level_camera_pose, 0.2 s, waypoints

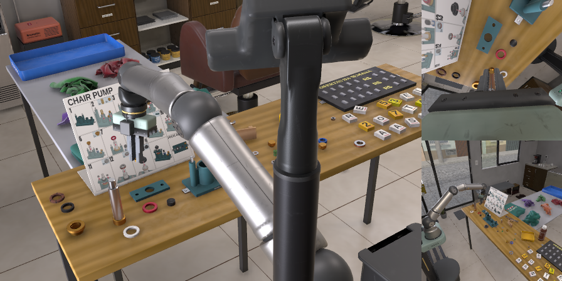R -247 709 1141, -8 98 -16, 90 0 -44, 12. Base. Camera 861, -3 51 86, 100 6 0
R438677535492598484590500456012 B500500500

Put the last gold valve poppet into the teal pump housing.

R438677535492598484590500456000 B500452501
